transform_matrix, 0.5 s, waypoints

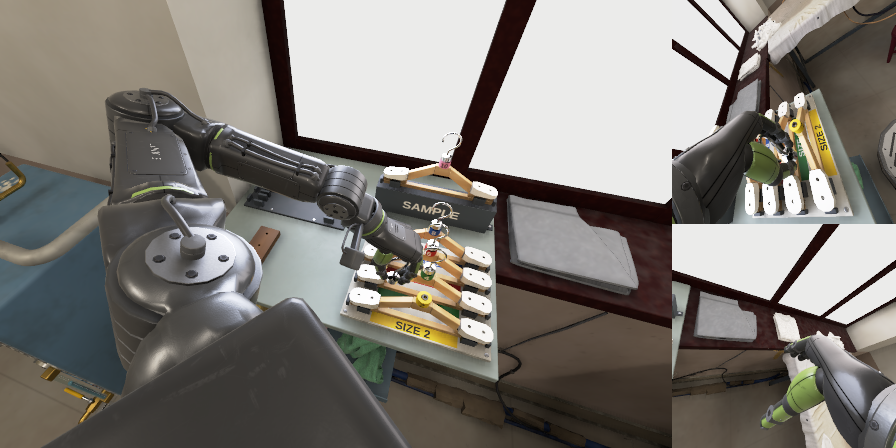R 579 -113 399, 0 0 -100, 100 0 0, 96, tips 15 -12 123, 21 106 124, 4 106 125, -13 107 122, -28 104 102. L 345 255 149, 1 1 -100, -77 64 0, 18, tips 15 -29 125, 24 -62 126, 6 -61 125, -10 -43 56, -22 -42 51. Base. Head 54 48. Camera 69 66 645, 39 54 -74, 81 -59 0
right matrix: 0.000 1.000 -0.002 0.579 1.000 0.000 -0.002 -0.113 -0.002 -0.002 -1.000 0.399; gripper: 0.096; thumb: 0.015 -0.012 0.123; index: 0.021 0.106 0.124; middle: 0.004 0.106 0.125; ring: -0.013 0.107 0.122; little: -0.028 0.104 0.102
left matrix: -0.641 -0.768 0.009 0.345 -0.768 0.641 0.009 0.255 -0.012 -0.001 -1.000 0.149; gripper: 0.018; thumb: 0.015 -0.029 0.125; index: 0.024 -0.062 0.126; middle: 0.006 -0.061 0.125; ring: -0.010 -0.043 0.056; little: -0.022 -0.042 0.051
base: 0.000 0.000 0.000
head: 0.944 0.833

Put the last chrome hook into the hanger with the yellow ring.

left matrix: -0.929 -0.369 0.008 0.380 -0.369 0.929 -0.002 0.196 -0.007 -0.005 -1.000 0.148; gripper: 0.002; thumb: 0.016 -0.039 0.122; index: 0.023 -0.055 0.124; middle: 0.006 -0.058 0.124; little: -0.021 -0.042 0.051
